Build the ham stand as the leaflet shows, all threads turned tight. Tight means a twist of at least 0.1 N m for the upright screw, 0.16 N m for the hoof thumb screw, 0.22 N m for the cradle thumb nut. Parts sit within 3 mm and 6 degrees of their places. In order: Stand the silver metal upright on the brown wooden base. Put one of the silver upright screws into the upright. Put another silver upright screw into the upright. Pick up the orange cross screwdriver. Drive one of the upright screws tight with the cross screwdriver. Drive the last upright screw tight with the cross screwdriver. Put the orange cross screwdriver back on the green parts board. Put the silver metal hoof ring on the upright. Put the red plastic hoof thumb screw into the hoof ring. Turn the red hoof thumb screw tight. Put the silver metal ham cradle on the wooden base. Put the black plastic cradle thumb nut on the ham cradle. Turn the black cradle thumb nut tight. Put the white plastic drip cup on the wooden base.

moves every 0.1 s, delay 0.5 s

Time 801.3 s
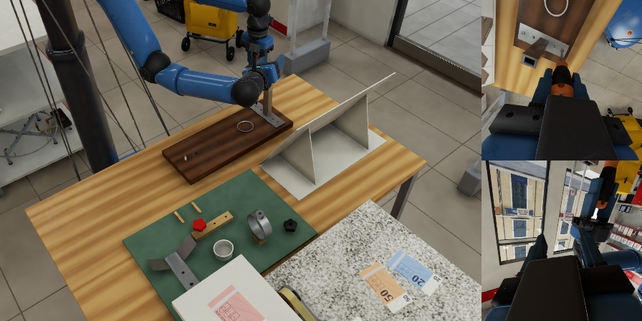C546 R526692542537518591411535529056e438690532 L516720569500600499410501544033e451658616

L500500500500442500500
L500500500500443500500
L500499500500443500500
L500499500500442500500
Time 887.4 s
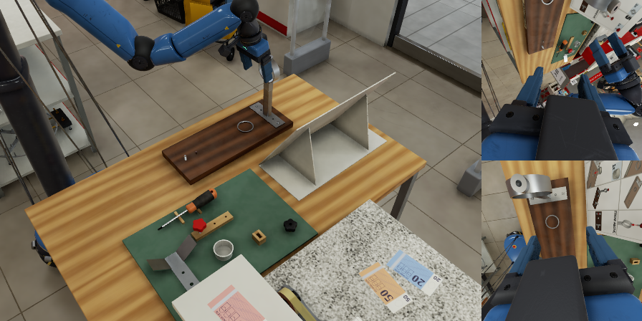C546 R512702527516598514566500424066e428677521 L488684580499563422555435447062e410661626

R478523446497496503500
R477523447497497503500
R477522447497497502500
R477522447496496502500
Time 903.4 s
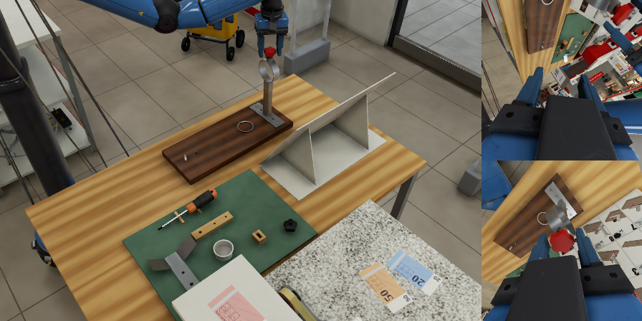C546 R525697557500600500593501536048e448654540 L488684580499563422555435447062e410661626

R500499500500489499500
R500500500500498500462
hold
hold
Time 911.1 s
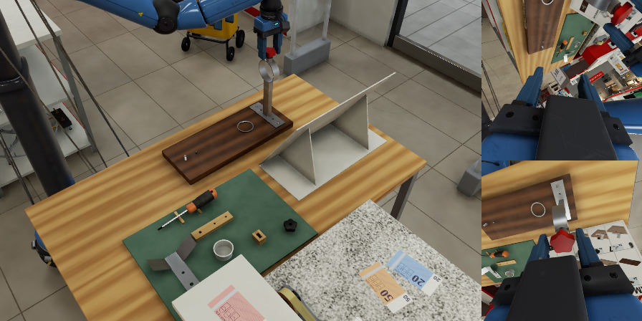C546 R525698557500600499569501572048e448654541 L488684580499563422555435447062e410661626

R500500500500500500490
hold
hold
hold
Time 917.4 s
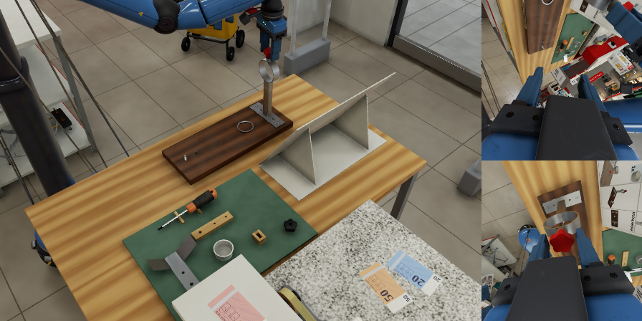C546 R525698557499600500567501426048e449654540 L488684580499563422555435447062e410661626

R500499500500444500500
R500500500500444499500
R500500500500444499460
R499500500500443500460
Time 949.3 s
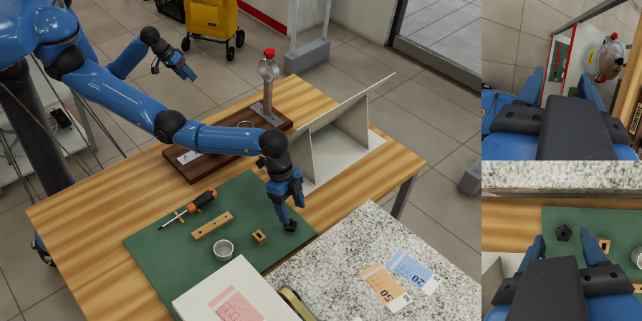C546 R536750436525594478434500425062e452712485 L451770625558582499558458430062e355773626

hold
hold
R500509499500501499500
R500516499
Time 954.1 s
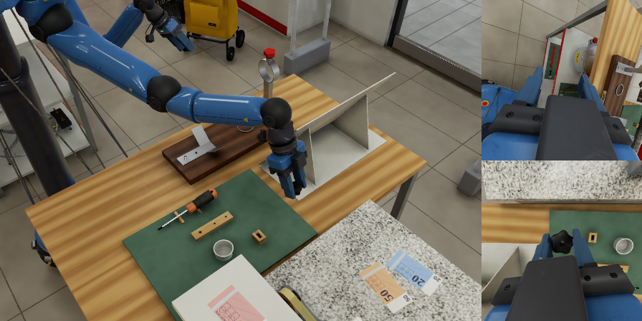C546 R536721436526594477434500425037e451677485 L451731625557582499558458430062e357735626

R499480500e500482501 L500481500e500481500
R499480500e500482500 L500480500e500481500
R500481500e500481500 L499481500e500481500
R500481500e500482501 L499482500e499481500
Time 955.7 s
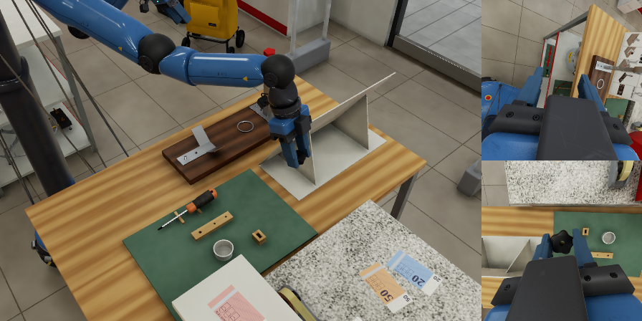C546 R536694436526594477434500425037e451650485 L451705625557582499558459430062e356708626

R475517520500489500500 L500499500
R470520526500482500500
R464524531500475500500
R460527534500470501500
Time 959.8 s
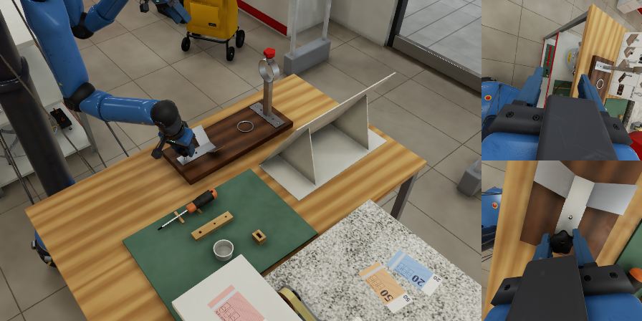C546 R456753504512594532592501462037e379709522 L451704625558582499558458430062e356708626

R500504500
hold
R500501500
hold
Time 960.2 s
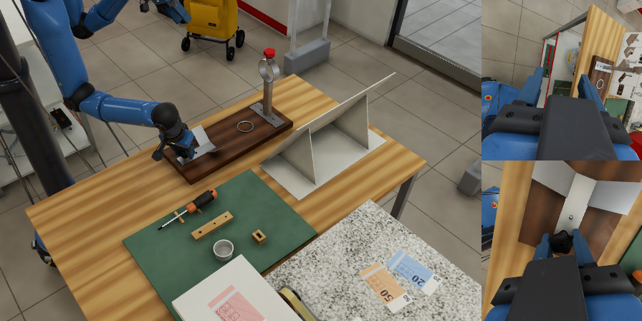C546 R456755504512594532592501462037e378709522 L451704625558582499558458430062e356708626

hold
R500500500500500500519
R500499500499498500500
R499499500496486499500
R499500499493474498500
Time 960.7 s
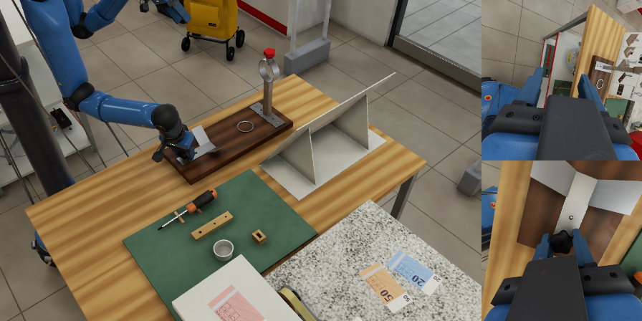C546 R456756504513594532592500462037e378709522 L451704625558582499558458430062e356708626

R499501499491469497500
R499500499490468497500
R500500498490468498500
R500501498491468498500
R500501499491468498500
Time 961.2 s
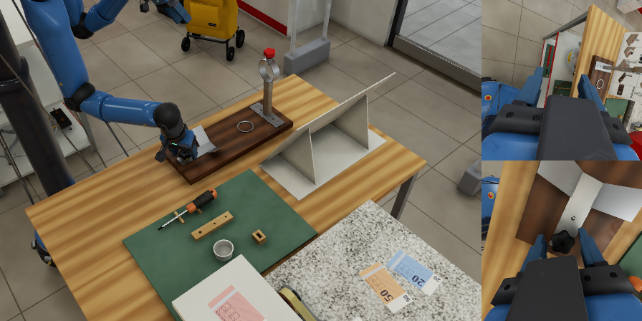C546 R456756504508596528598497482056e380709522 L451704625558582499558458430062e356708626

R500500499491468498500
R500500498491468497500
R500500498492471497460
R500500499495482499460
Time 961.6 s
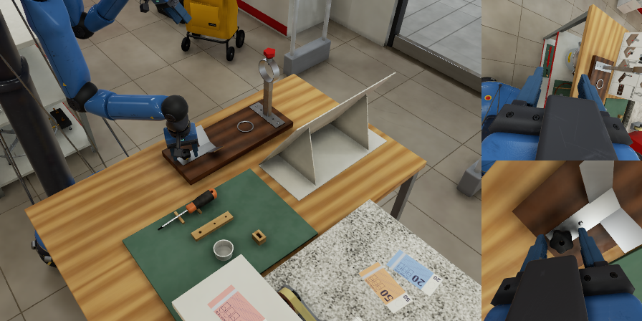C546 R456757503500599515595495532056e381709522 L451704625558582499558458430062e356708626

R500500499498494500460
hold
R501499500500501500460
R500499500500501500490
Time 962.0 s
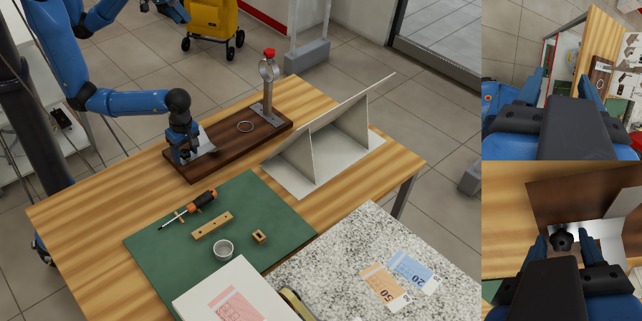C546 R456757503500600501568499573056e380709523 L451704625558582499558458430062e356708626

R500499500500500500490
R500499500500500500490
hold
hold
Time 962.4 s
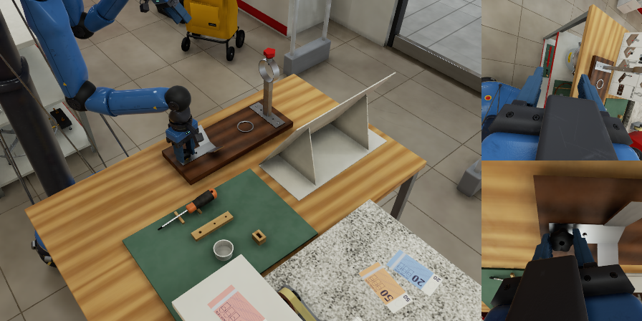C546 R456757503500600500564501576037e380709523 L451704625558582499558458430062e356708626

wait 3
R500500499500504500500
R500500499500524500500
R500500499500545500500
R500500499500554500500
R500500499500555499500
R500500500500555499500
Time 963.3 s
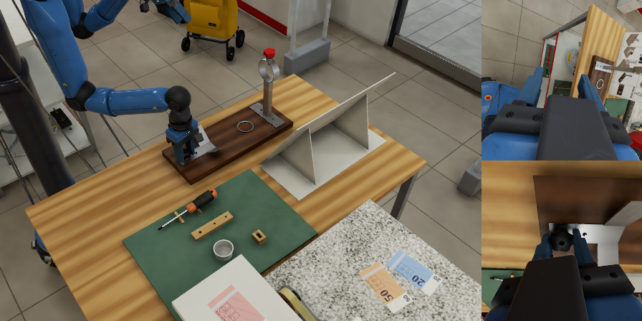C546 R456757503500600500565500576037e380709523 L451704625558582499558458430062e356708626

R500500500500556500500
R500500500500556500500
R500500500500555499500
R501500500500555499500
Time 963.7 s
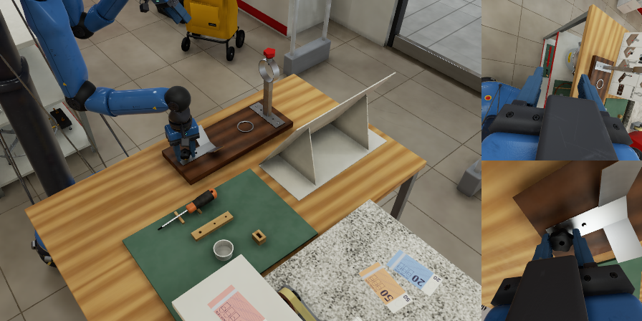C546 R456757503500600500598500518037e380709523 L451704625558582499558458430062e356708626

R501500500500556500500
R501500499500555500500
R501500499499555499500
R501500499499556500500
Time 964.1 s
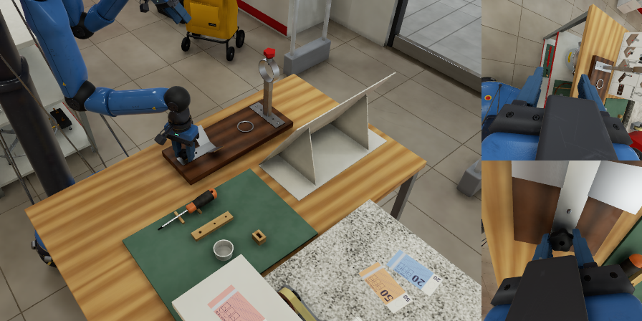C546 R455757503500600500578500437037e379709523 L451704625558582499558458430062e356708626

R501500499500556500500
R501500499500555499500
R501500499499555500500
R501500499499556500500
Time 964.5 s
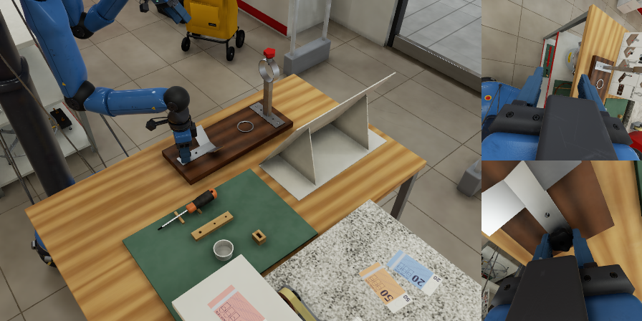C546 R455757503500600500504500400037e379709523 L451704625558582499558458430062e356708626

R501500498500556500500
R501500498500556500500
R501500498499556500500
R501500498499556500500
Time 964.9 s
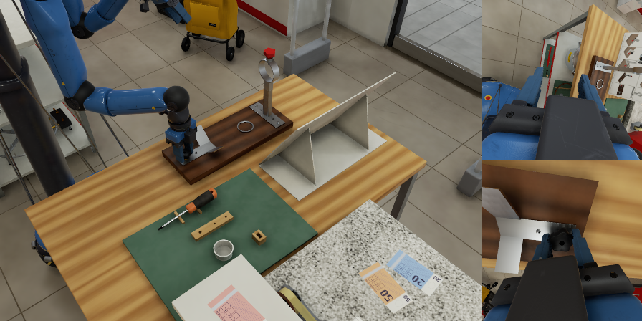C546 R455757503500600500427500432037e379709523 L451704625558582499558458430062e356708626

R501500498499555500500
R500500498499555500500
R500500498500555500500
R500500498500556500500
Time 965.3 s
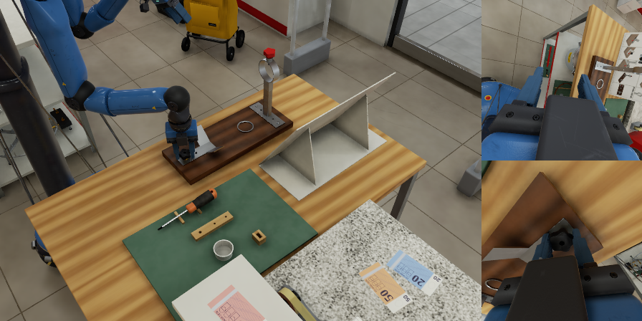C546 R456757504500600500401500511037e379709523 L451704625558582499558458430062e356708626

R500500498500552500500
R500500498500531500500
R500500499500511500500
hold
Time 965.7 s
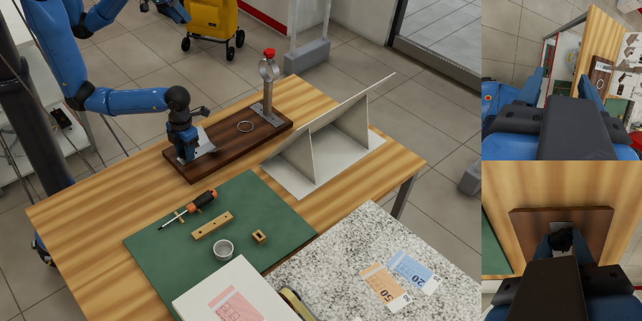C546 R456757503500600500443500582037e379709523 L451704625558582499558458430062e356708626

hold
R500500499500499500514
R500500499500499500511
hold
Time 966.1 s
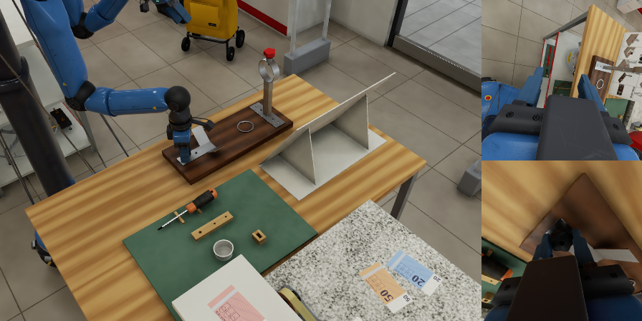C546 R456757503500600500500500600037e379709523 L451704625558582499558458430062e356708626

hold
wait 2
R499499500500496500500
R499499501500476500500
R499500501500454500500
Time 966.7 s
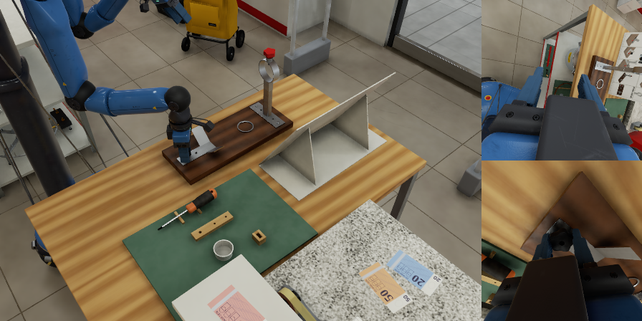C546 R456757503500600500501500600048e379709523 L451704625558582499558458430062e356708626

R500500501499446500500
R500500500499444500500
R499500500500444501500
R499500500500444501500
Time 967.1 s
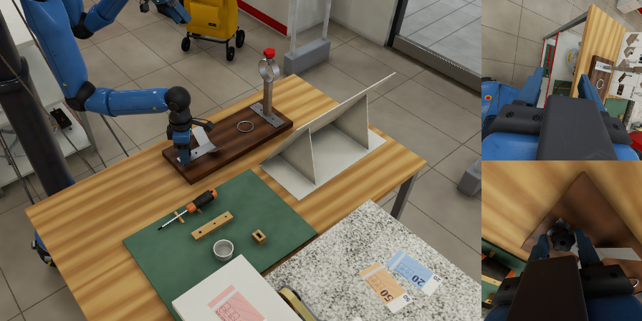C546 R456757503500600500492500600048e379709523 L451704625558582499558458430062e356708626

R500500500500444500500
R499499500500444500500
R499499500500444500500
R499500500500444500500
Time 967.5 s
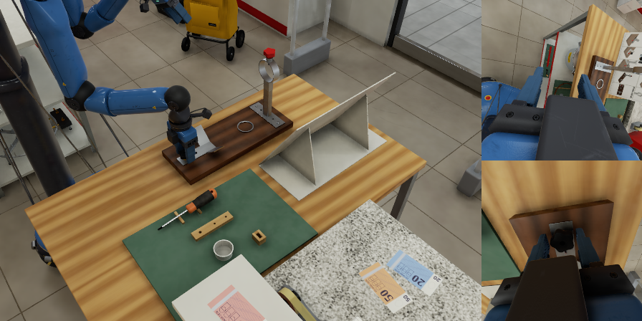C546 R456757503500600499421501562048e379709523 L451704625558582499558458430062e356708626

R499500499500444500500
R500500499500444501500
R500500500500443501500
R500500500500443500500
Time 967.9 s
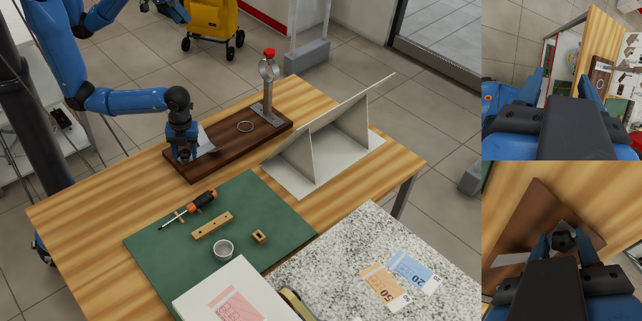C546 R456757503500600499402500480048e379709523 L451704625558582499558458430062e356708626

R500500499500444500500
R500499499500445500500
R500499500500444500500
R500500500500444500500
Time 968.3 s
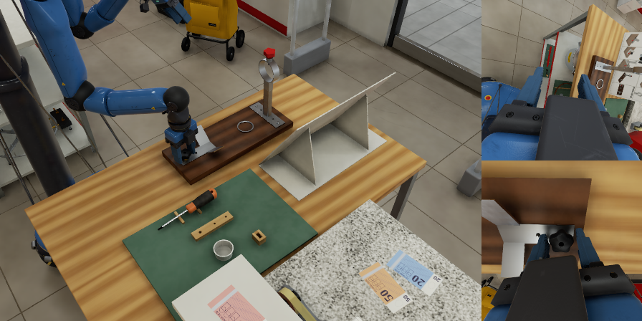C546 R456757503500600500452500412048e379709523 L451704625558582499558458430062e356708626

R500500500499444500500
R501500500499444500500
R501500500500444500500
R500499499500444500500
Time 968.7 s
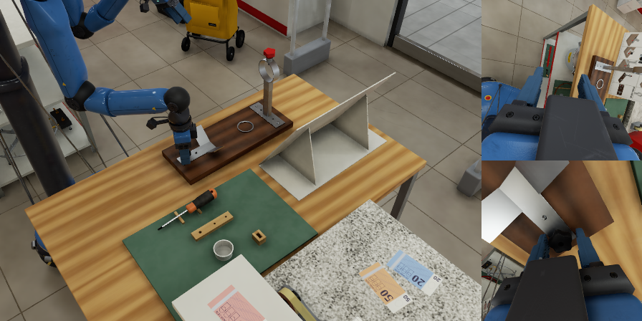C546 R456757503500600500536500407048e379709523 L451704625558582499558458430062e356708626

R500499500500443500500
R500500500500444500460
R501500500500444500460
R500500500500448500460
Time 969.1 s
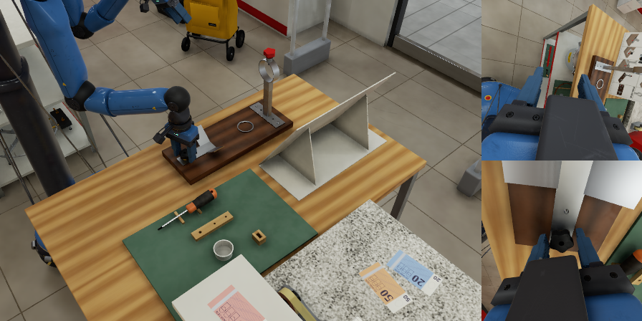C546 R456757503500600500595500468048e379709523 L451704625558582499558458430062e356708626

R500500501500468500460
R499500500500489500490
R499500500500498500490
R499500500500501500490
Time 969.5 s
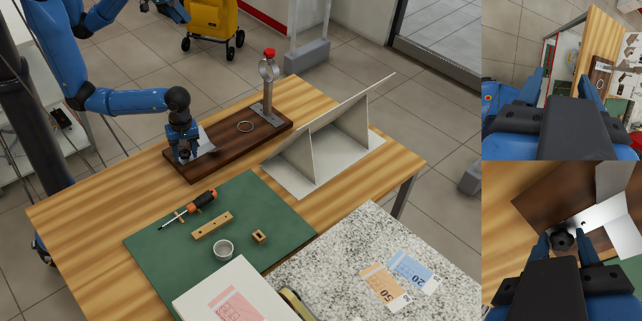C546 R456757503500600500586500552048e380709523 L451704625558582499558458430062e356708626

R499500500500501500500
hold
hold
hold
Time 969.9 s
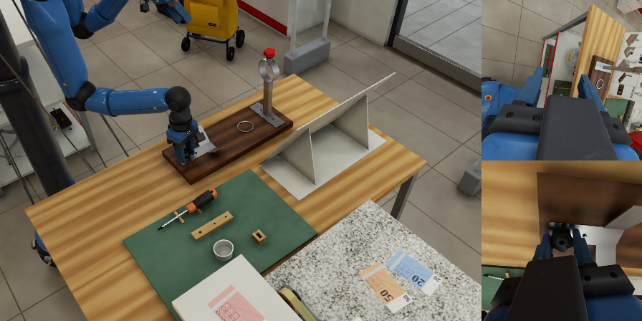C546 R456757503500600500558500581037e380709523 L451704625558582499558458430062e356708626

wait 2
R499500500500524500500
R499500500500548500500
R499500500500556500500
R499500500500556500500
R499500500500556500500
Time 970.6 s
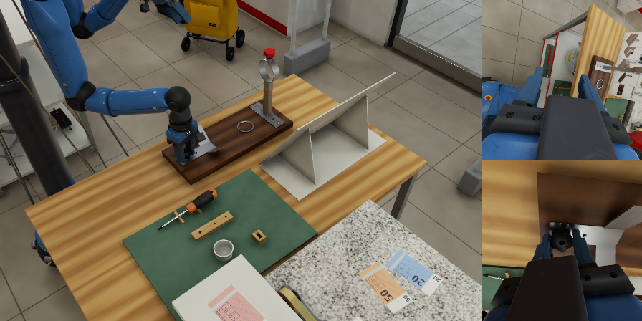C546 R456757503500600500559500581037e380709523 L451704625558582499558458430062e356708626

R500500500500557500500 L500500500
R500500501500556500500
R501500501500556499500
R501500501500556499500
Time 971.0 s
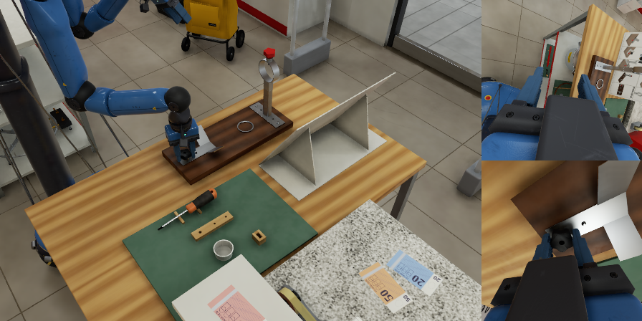C546 R456757502500600500599500514037e379709523 L451704625558582499558458430062e356708626

R501500500500556500500
R502500500500556499500
R502500500500556499500
R502500500500556499500
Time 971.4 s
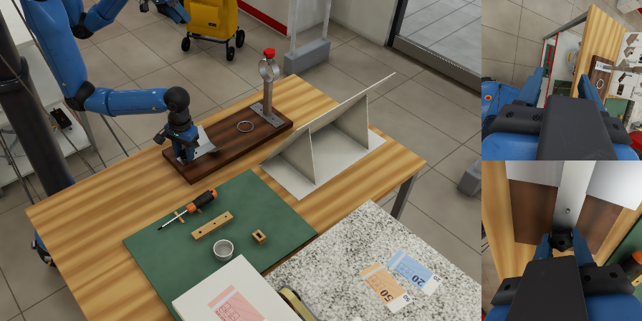C546 R455757503500600500574500433037e379709523 L451704625558582499558458430062e356708626

R502500499500556499500
R502500499500556499500
R502500499499557500500
R502500498499557500500
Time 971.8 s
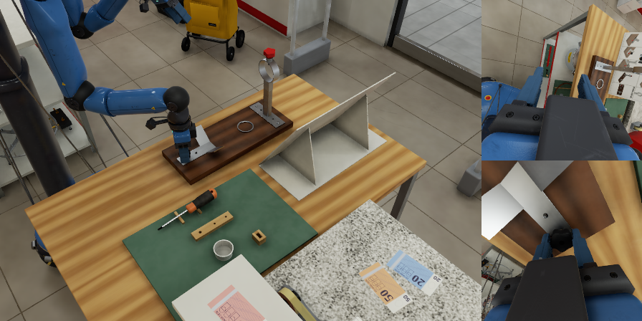C546 R455757503500600500497500400037e379709523 L451704625558582499558458430062e356708626

R502500498499557499500
R502500498499556499500
R501500497499556500500
R501500497500556500500
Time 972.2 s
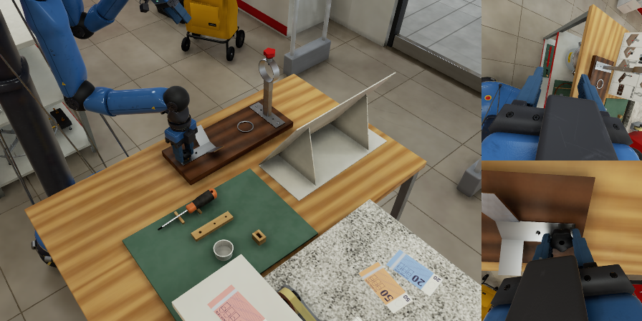C546 R455757504500600500422500437037e379709523 L451704625558582499558458430062e356708626

R501500497499557500500
R500500497499557500500
R500500497500557500500
R499500497500556500500
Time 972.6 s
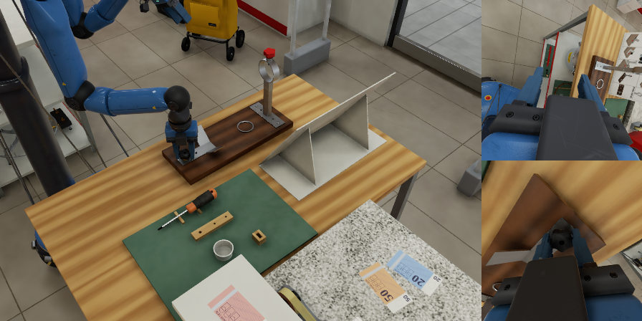C546 R456757504500600500402500519037e379709523 L451704625558582499558458430062e356708626

R499500498500552500500
R499500498500532500500
R499500499500511500500
hold
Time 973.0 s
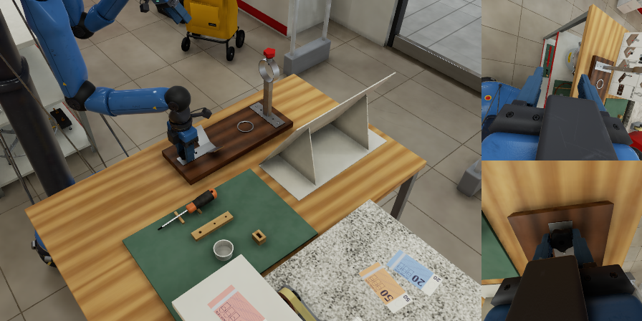C546 R456757503500600500452500588037e379709523 L451704625558582499558458430062e356708626

hold
R499500499500499500514
R499500499500499500512
hold
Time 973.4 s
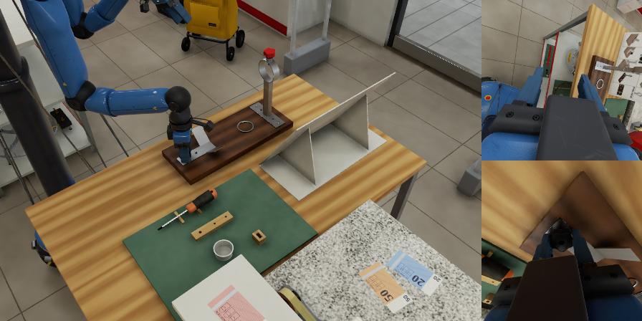C546 R456757503500600500500500600037e379709523 L451704625558582499558458430062e356708626

hold
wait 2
R500499500500496500500
R500499500500476500500
R500500500499455500500
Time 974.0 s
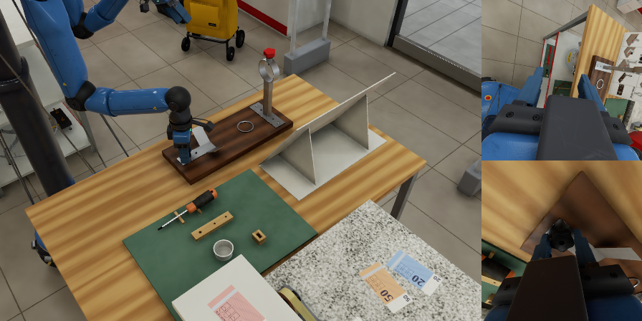C546 R456757503500600500500500600049e379709523 L451704625558582499558458430062e356708626

R499500501499446500500
R499500501500444500500
R499500500500443501500
R499500500500444501500
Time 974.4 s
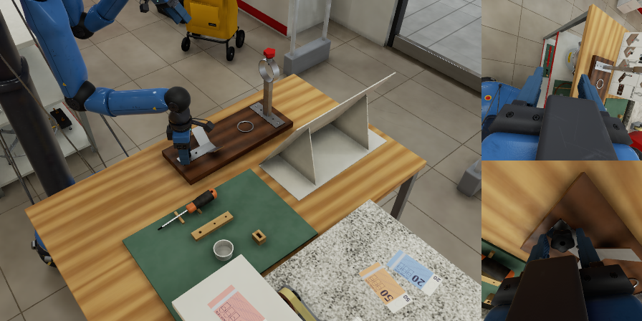C546 R456757503500600500492500600049e379709523 L451704625558582499558458430062e356708626

R500499500500444500500
R500499500500444500500
R499500500500444500500
R499500499500444500500
